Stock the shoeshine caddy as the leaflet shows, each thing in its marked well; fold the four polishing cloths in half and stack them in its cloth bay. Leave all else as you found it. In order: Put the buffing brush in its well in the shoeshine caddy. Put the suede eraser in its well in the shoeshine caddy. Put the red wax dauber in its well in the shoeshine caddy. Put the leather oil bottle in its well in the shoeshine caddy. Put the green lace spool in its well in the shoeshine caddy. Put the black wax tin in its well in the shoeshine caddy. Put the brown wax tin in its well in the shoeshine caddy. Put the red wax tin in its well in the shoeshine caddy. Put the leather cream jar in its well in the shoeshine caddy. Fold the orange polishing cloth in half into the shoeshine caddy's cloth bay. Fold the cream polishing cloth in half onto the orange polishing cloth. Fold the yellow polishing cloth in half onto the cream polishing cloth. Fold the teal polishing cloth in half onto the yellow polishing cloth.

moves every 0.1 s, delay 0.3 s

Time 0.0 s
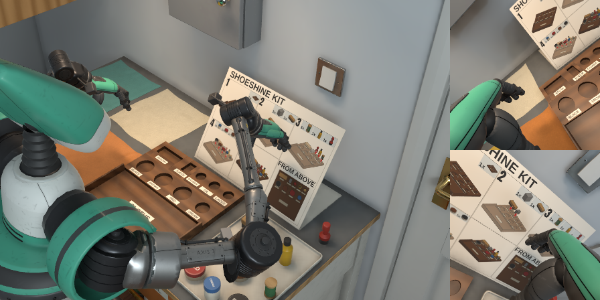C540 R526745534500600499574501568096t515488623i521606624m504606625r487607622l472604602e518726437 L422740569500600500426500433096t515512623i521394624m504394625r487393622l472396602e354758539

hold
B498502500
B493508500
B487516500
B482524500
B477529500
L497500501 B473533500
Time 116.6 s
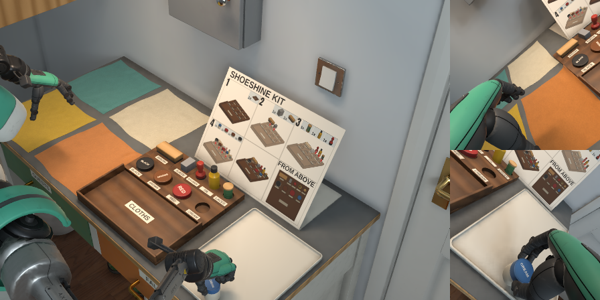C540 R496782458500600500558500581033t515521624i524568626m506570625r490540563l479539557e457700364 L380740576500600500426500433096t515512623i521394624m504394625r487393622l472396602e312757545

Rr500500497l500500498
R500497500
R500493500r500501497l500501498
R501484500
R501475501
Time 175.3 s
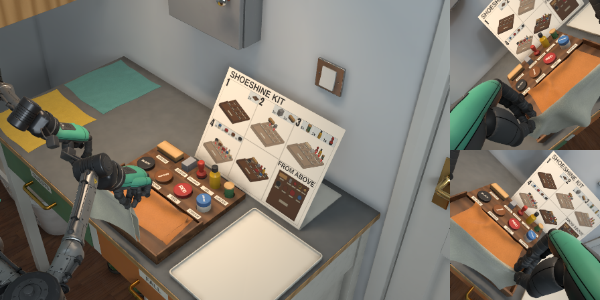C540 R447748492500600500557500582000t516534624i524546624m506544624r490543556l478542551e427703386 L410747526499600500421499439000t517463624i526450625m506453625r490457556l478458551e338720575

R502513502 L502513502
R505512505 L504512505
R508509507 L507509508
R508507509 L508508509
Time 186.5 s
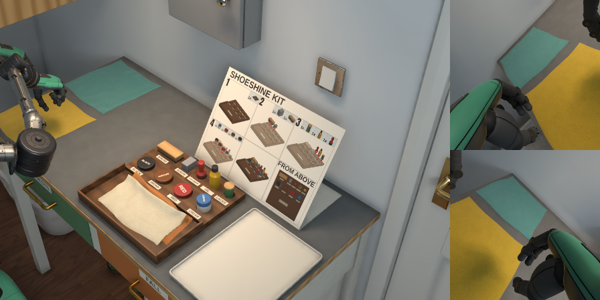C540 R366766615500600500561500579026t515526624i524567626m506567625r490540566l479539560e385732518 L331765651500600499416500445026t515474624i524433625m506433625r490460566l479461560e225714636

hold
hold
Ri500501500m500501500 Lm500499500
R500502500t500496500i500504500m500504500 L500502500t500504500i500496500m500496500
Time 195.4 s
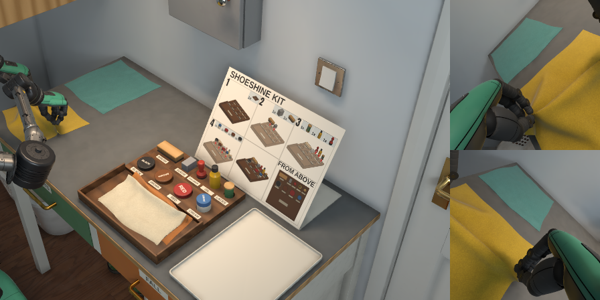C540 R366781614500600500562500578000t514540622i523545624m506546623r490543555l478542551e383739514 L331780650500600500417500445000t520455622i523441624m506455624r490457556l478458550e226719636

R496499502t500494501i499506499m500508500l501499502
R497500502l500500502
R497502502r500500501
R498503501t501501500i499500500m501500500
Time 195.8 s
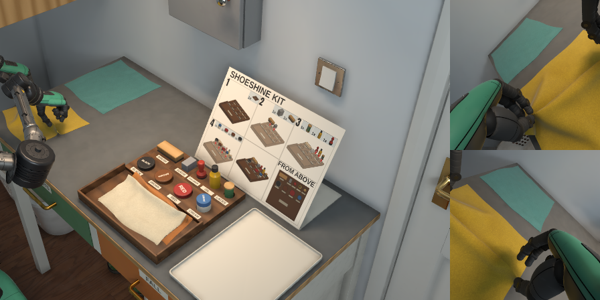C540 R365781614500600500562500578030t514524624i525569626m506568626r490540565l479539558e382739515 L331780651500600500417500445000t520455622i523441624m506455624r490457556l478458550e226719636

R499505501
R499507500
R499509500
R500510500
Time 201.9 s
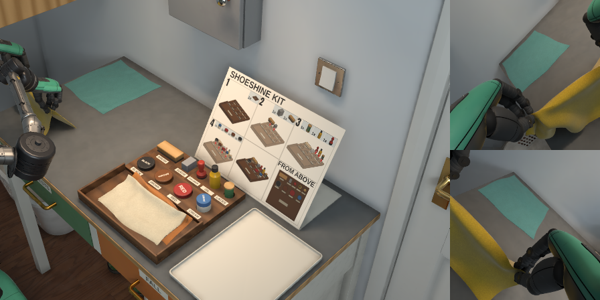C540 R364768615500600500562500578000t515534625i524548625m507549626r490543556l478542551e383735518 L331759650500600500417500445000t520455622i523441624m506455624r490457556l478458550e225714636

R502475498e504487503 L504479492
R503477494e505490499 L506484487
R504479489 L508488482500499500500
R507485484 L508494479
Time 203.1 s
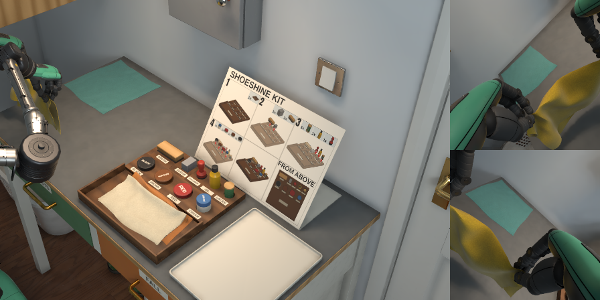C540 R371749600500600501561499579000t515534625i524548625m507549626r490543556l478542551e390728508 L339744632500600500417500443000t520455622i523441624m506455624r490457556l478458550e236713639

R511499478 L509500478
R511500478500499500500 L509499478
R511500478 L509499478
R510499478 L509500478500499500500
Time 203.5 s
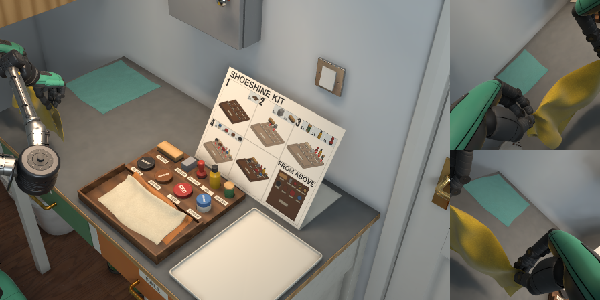C540 R376749590500600500561500580000t515534625i524548625m507549626r490543556l478542551e393728495 L344745621500600500418500443000t520455622i523441624m506455624r490457556l478458550e246715640

R510500478 L509500478
R511500477499499500500e501492471 L509500478
R511500478 L509500478
R510499478500499500500 L509500478
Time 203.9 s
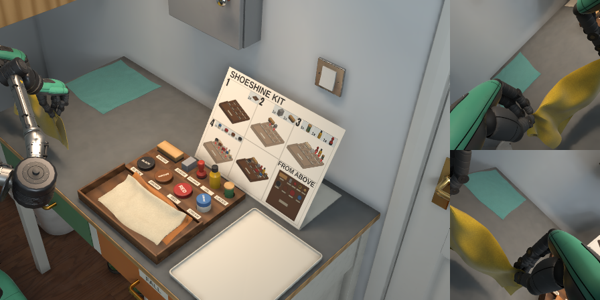C540 R380749581500600500560499580000t515534625i524548625m507549626r490543556l478542551e394728487 L347745613500600500419500442000t520455622i523441624m506455624r490457556l478458550e253716640

R510500478 L509500478500499500500e523499496
R510500478 L509499478e523498496
R511500478 L509499478
R511499478500499500500 L509500478
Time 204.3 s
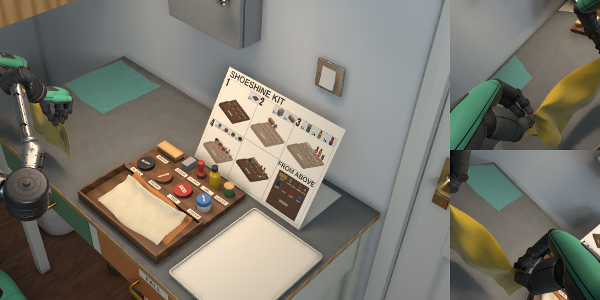C540 R385749572500600500559500581000t515534625i524548625m507549626r490543556l478542551e394725474 L351745603500600500419500442000t520455622i523441624m506455624r490457556l478458550e262717639

R510499478 L509500478500499500500
R510500478 L508500479
R511500478499499500500 L509499479
R511499478 L509499478
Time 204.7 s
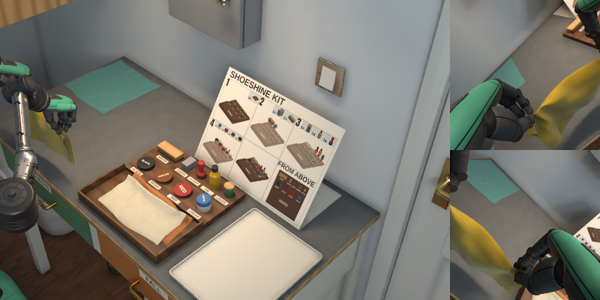C540 R389749562500600500558499581000t515534625i524548625m507549626r490543556l478542551e392721462 L355745594500600500419500441000t520455622i523441624m506455624r490457556l478458550e272717637

R510499478 L509500478501499500500
R510499479 L508500479e520496490
R509500481500499500500 L507500482e516490492
R507500485 L506499485e513488494
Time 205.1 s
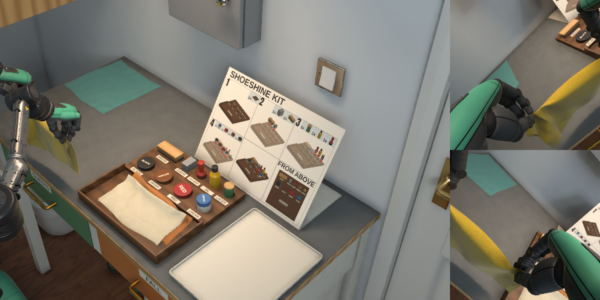C540 R395749551501600500557500582000t515534625i524548625m507549626r490543556l478542551e386712447 L359745583500600500420500440000t520455622i523441624m506455624r490457556l478458550e285717631

R505500488 L505499489e510490495
R504500492 L503500493e506495497
R502500495 L502500496
R501500498 L501500497
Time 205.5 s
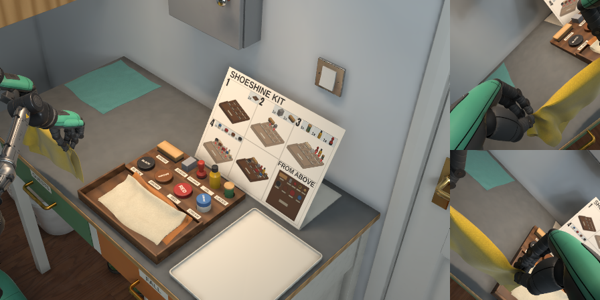C540 R398749545501600500557500582000t515534625i524548625m507549626r490543556l478542551e382706440 L362745577500600501420500440000t520455622i523441624m506455624r490457556l478458550e290714628

L500499499
hold
hold
hold
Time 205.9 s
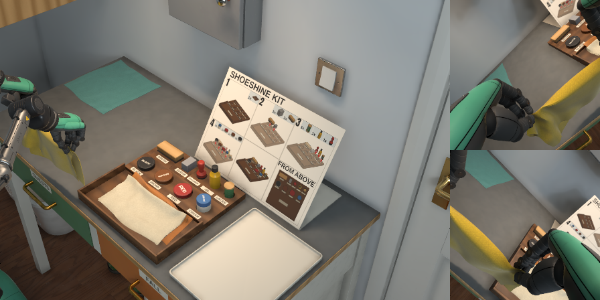C540 R399749543500600500557500582000t515534625i524548625m507549626r490543556l478542551e379703438 L363745575500600500420500440000t520455622i523441624m506455624r490457556l478458550e292712627

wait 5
B500499500
B500493500
B500484500
L502500498500499500500 B501475501
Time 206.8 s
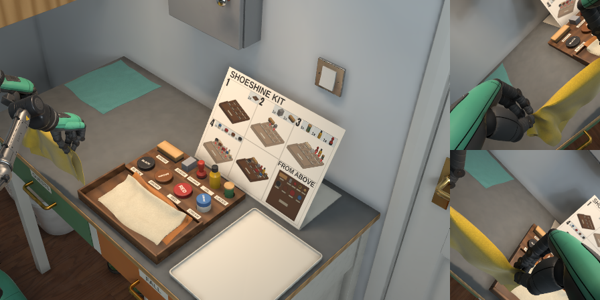C540 R399749543501600500557500582000t515534625i524548625m507549626r490543556l478542551e380704438 L363745575500600500420500440000t520455622i523441624m506455624r490457556l478458550e292712627

B501467501
B501459501
B501454501
B501449501
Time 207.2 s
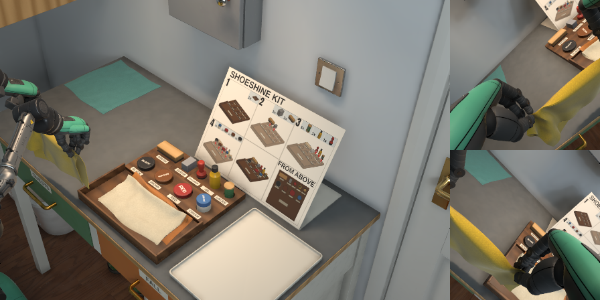C540 R404748538501600500557500582000t515534625i524548625m507549626r490543556l478542551e384704433 L368745570500600500421500439000t520455622i523441624m506455624r490457556l478458550e296713623

B501446501
B501445501
B501445501
B501447502
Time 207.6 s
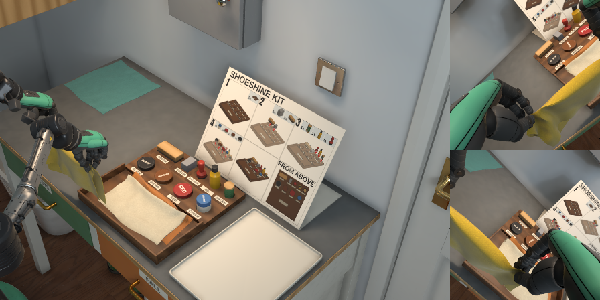C540 R418749523501600500556500583000t515534625i524548625m507549626r490543556l478542551e398704420 L382745555500600500421500439000t520455622i523441624m506455624r490457556l478458550e310713609

B502451502
B501456501
B501463500
B501471500
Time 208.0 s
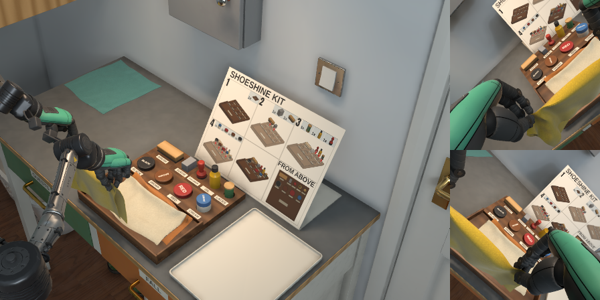C540 R435749507500600500556500583000t515534625i524548625m507549626r490543556l478542551e414704403 L399745538500600500421500438000t520455622i523441624m506455624r490457556l478458550e325713592

R498499501500500500500 B501480500
R498499502 B500489501
hold
hold
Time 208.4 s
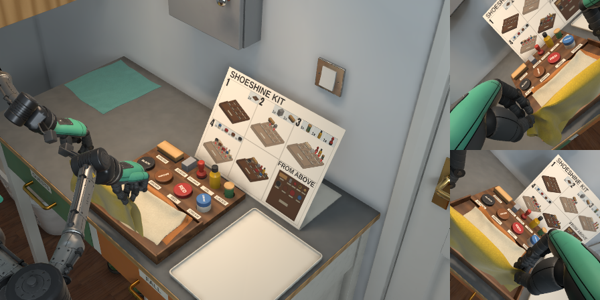C540 R446749495500600500556500583000t515534625i524548625m507549626r490543556l478542551e427703390 L410745527500600501421500438000t520455622i523441624m506455624r490457556l478458550e338713579

hold
hold
hold
hold
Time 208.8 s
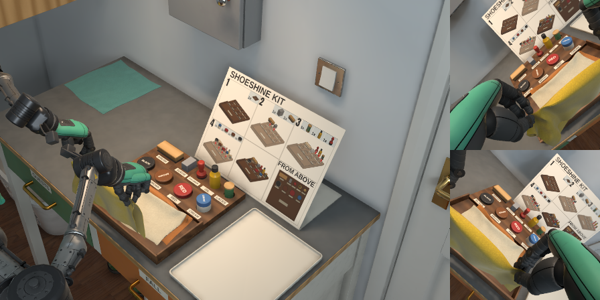C540 R446749496500600500556500583000t515534625i524548625m507549626r490543556l478542551e428703390 L410745527500600500422500438000t520455622i523441624m506455624r490457556l478458550e339713578

hold
hold
hold
hold
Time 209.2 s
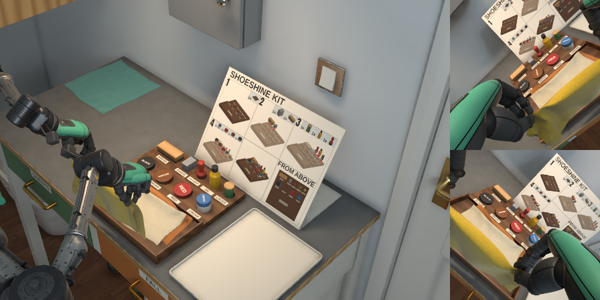C540 R446749495500600500556500583000t515534625i524548625m507549626r490543556l478542551e428703390 L410745527500600500422500438000t520455622i523441624m506455624r490457556l478458550e339713578

R500501499 L500501499
R499502498 L499502498
R499504497 L498504496
R499505496 L498506495
R498507494 L498509493500501500500
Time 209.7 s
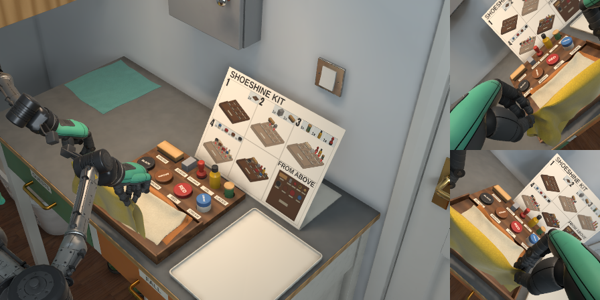C540 R446749495500600500556500583000t515534625i524548625m507549626r490543556l478542551e428703390 L410745527500600500422500438000t520455622i523441624m506455624r490457556l478458550e338713578

R497509493 L497511492
R497511492500501500500 L498512493
R498512493 L499513496
R499512495 L500513499
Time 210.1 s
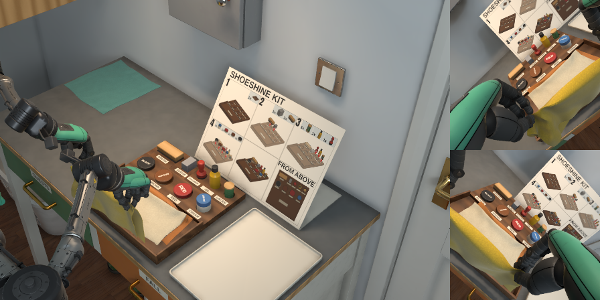C540 R445751494500600500556500583000t515534625i524548625m507549626r490543556l478542551e426701388 L409748525500600500421500438000t520455622i523441624m506455624r490457556l478458550e339714578

R499512497 L503513503
R500513499 L506511506
R503512502 L507509508
R505510506 L508507509
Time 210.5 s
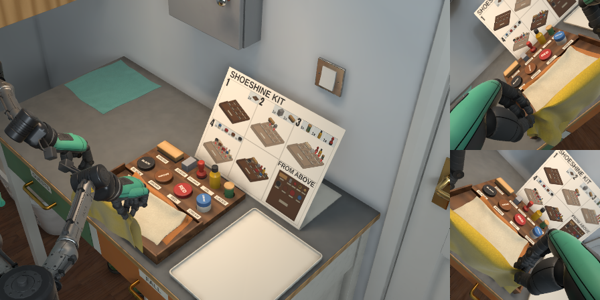C540 R445756491500600500557500582000t515534625i524548625m507549626r490543556l478542551e424699386 L409753523500600500421500439000t520455622i523441624m506455624r490457556l478458550e339717577

R507508508 L509506510
R508506508 L509505510
R509505509 L509505510
R508505509 L509505510e497498503
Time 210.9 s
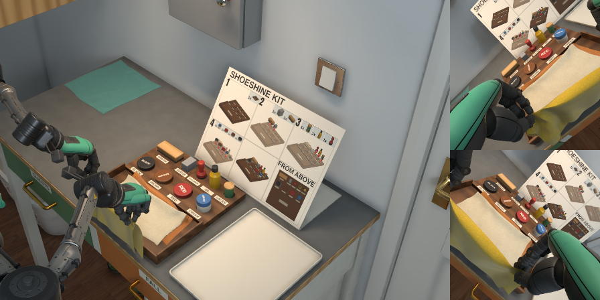C540 R446762492500600500557500582000t515534625i524548625m507549626r490543556l478542551e425701387 L412757526500600500421500439000t520455622i523441624m506455624r490457556l478458550e338719577

R509505509 L509505510
R509505509 L509506510
R508505509 L509507509
R508506508 L509507509
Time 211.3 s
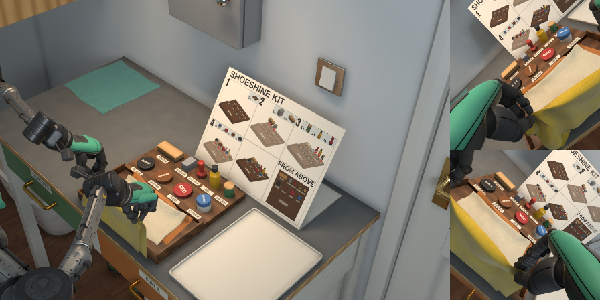C540 R449764495500600500556500583000t515534625i524548625m507549626r490543556l478542551e429706390 L416760530500600500421500439000t520455622i523441624m506455624r490457556l478458550e337719578

R508506508 L508507509
R508506508 L508508509
R508507509 L508508509
R507507509 L508508508
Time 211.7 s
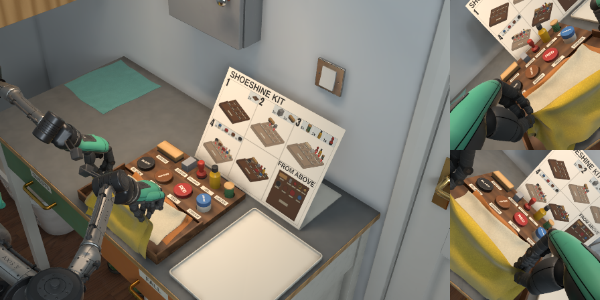C540 R453767499500600500556500583000t515534625i524548625m507549626r490543556l478542551e431711394 L420763535500600500421500439000t520455622i523441624m506455624r490457556l478458550e337719578

R507507508 L508508508
R508507507 L508509508
R508507508 L507509509
R508508508 L507509508
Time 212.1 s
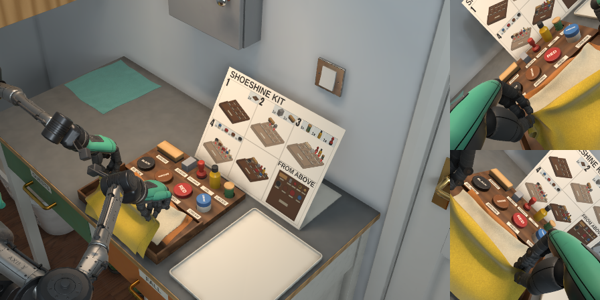C540 R456770503500600500556500583000t515534625i524548625m507549626r490543556l478542551e433716398 L423766538500600500421500439000t520455622i523441624m506455624r490457556l478458550e337721578

R507508508 L508508509
R507507508 L508508509e501500500
R507507508 L508508508500501499500e501499500
R508507508 L508509508
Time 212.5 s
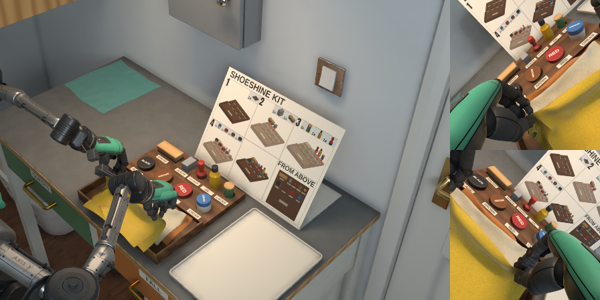C540 R460773507500600500556500583000t515534625i524548625m507549626r490543556l478542551e434720402 L427771542500600500421500439000t520455622i523441624m506455624r490457556l478458550e337722577

R508507508 L507509508500500500500
R507507508 L507510508
R507508507 L507509508
R507508507 L507510508
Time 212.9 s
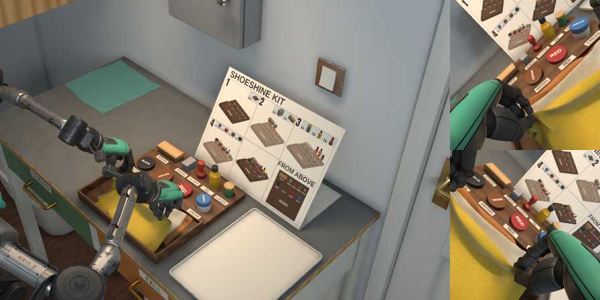C540 R463777510500600500556500583000t515534625i524548625m507549626r490543556l478542551e436723406 L431774546500600500420500439000t520455622i523441624m506455624r490457556l478458550e338723577

R507509507 L506510507
R505508506 L505509505
R504506504 L504507504
R502504502 L502505503
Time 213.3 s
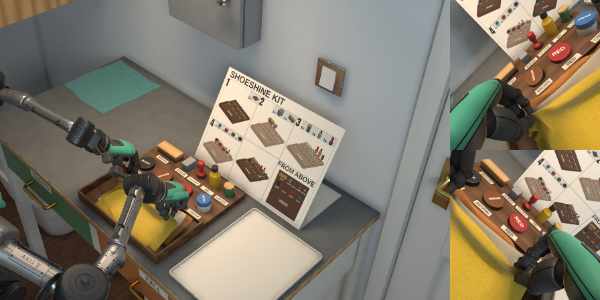C540 R466780513500600500556500583000t515534625i524548625m507549626r490543556l478542551e436727410 L434779549500600500421500439000t520455622i523441624m506455624r490457556l478458550e338724575

R501502501 L501503502
hold
R500500500
hold
